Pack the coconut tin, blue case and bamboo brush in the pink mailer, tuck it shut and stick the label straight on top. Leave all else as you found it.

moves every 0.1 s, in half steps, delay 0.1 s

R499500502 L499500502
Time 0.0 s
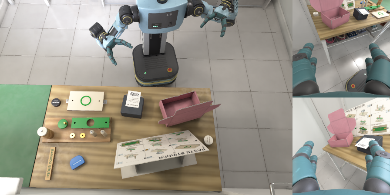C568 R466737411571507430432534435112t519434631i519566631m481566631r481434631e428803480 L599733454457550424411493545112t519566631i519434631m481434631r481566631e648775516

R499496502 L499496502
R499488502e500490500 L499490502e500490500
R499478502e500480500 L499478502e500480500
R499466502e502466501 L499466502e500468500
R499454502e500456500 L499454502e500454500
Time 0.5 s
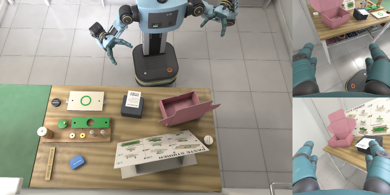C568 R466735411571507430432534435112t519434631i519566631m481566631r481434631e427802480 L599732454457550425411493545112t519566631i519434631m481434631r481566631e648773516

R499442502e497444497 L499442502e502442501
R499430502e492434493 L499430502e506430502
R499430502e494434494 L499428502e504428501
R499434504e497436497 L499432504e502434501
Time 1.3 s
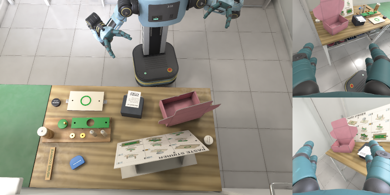C568 R466717411571507430432534435112t519434631i519566631m481566631r481434631e426784479 L599714454457550424411493545112t519566631i519434631m481434631r481566631e649755516

R499440502e500442500 L499440502e500442500
R499440502e500442500 L499440502e500442500
R499440502e500440500 L499440502e500442500
R499438502e500440500 L499440502e500440500
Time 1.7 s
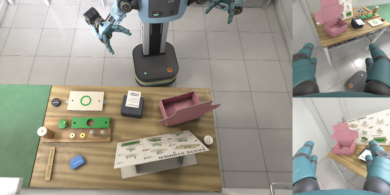C568 R466708411571507430432534435112t519434631i519566631m481566631r481434631e426775479 L599705454457550424411493545112t519566631i519434631m481434631r481566631e649746516

R499438502e500440500 L499438502e500440500
R499438504e500440500 L499438502e500440500
R499438504e500440500 L499438504e500440500
R499440504e501442503 L499440504e500442500
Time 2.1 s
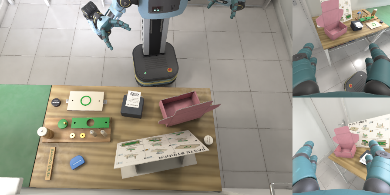C568 R466699411571507430432534435112t519434631i519566631m481566631r481434631e426765479 L599695453457550425411493545112t519566631i519434631m481434631r481566631e649736516

R499440502e500440500 L499440504e500442500
R499442502e501444503 L499442502e498444499
R499442502e502442501 L499442502e500444500
R499442502e502442501 L499442502e500444500
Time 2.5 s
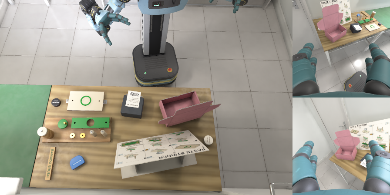C568 R466690411571507430432534435112t519434631i519566631m481566631r481434631e426756479 L599686454457550424411493545112t519566631i519434631m481434631r481566631e649727516

R499442502e502442501 L499442502e500442500
R501444503e503444503 L499444502e498446499
R499452504e508450509 L499452502e494456498
R499462504e508462509 L499464504e494468498
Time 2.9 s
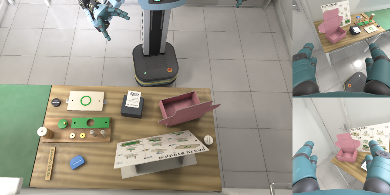C568 R466681411571507430432534435112t519434631i519566631m481566631r481434631e427747479 L599677453457550425411493545112t519566631i519434631m481434631r481566631e649718516

R499476504e506476506 L501476504
hold
hold
L499496502
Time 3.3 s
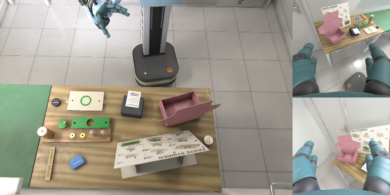C568 R466676411571507430432534435112t519434631i519566631m481566631r481434631e428742480 L599673454457550424411493545112t519566631i519434631m481434631r481566631e648714516

hold
R499498502
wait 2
L497498503501500503500
L485498501504504512500
L465498503511510531500
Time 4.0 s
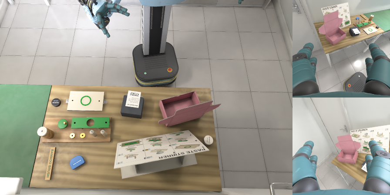C568 R466676411571507430432534435112t519434631i519566631m481566631r481434631e428742480 L599673454457550425411492545112t519566631i519434631m481434631r481566631e648714516

L439494507521516557500e492518504
L416484512534524587500e487528506
L401466520552530616500e484536511
L400440528575534645500e477546511
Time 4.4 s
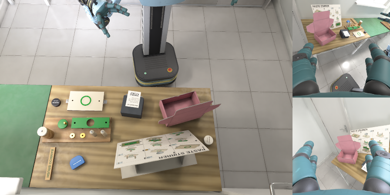C568 R466676411571507430432534435112t519434631i519566631m481566631r481434631e428742480 L591672454441544432419467549112t519566631i519434631m481434631r481566631e647716516

L420410531601540672500e472554516
L460382520630548694500e465560522
L517368493658560712500e458566531
L586376448682574728500e452566537
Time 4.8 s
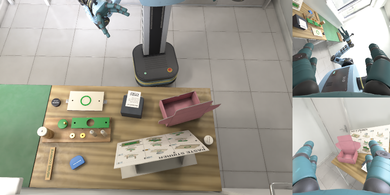C568 R466676411571507430432534435112t519434631i519566631m481566631r481434631e428742480 L576660459409503459485405527112t519566631i519434631m481434631r481566631e644723518

L653422393698588742500
L701502337707602755500
L718614298707608766500
L694736288701608779500
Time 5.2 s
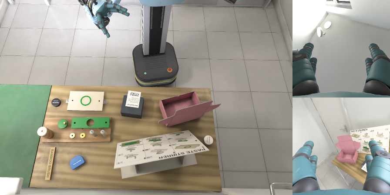C568 R466676411571507430432534435112t519434631i519566631m481566631r481434631e428742480 L594642447438433459570476433112t519566631i519434631m481434631r481566631e637732524

L631844312695598785500e426546570
L545918370686580785500e424538572
L457940446680560772500e428528571
L394906520673538742500
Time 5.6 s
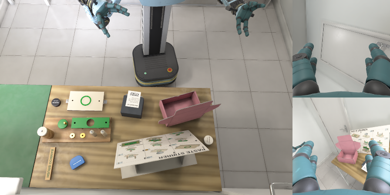C568 R466676411571507430432534435112t519434631i519566631m481566631r481434631e428742480 L621684415495462408461586467112t519566631i519434631m481434631r481566631e626740534

L376826571656526690500e451512547
L404722586628520622500e472506522
L467622575591520555500e497502497
L530542550554524503500e516502476
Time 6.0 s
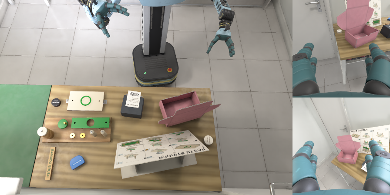C568 R466676411571507430432534435112t519434631i519566631m481566631r481434631e428742480 L606742419478535409403497522112t519566631i519434631m481434631r481566631e616743543

L567494526525524475500e526500466
L573474514509520467500e526500466
L555472505501514473500e518498477
L532480504499508483500e511500487
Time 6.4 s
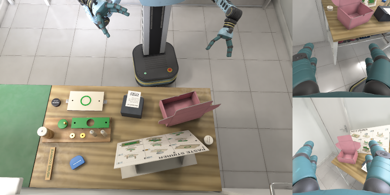C568 R466676411571507430432534435112t519434631i519566631m481566631r481434631e428742480 L611747426469555423406492532112t519566631i519434631m481434631r481566631e618743540

hold
hold
L502498501499500497500
L502498501
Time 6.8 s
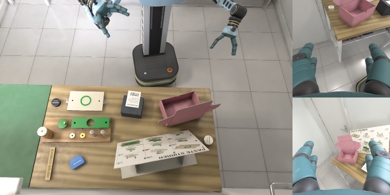C568 R466676411571507430432534435112t519434631i519566631m481566631r481434631e428742480 L615745426471557424406499535112t519566631i519434631m481434631r481566631e620743538

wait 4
L499498504
hold
hold
hold
R491510495501504503500t500506500i500494500m500494500r500506500 L501498503
R480522485502508507500t500512500i500488500m500488500r500512500
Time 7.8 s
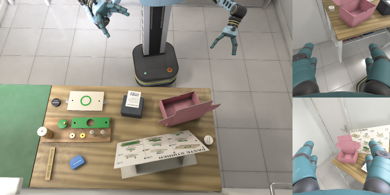C568 R466676411571507430432534435112t519434631i519566631m481566631r481434631e428742480 L615745426471557423406500535112t519566631i519434631m481434631r481566631e620743538

R459544470502514513500t500511500
R443564456504518520500t500506501i500490502m500490502r500510502
R430580443507522523500t500502500i500498500m500498500r500502500
R422588436508526526500t500508501i500489501m500489501r500511501
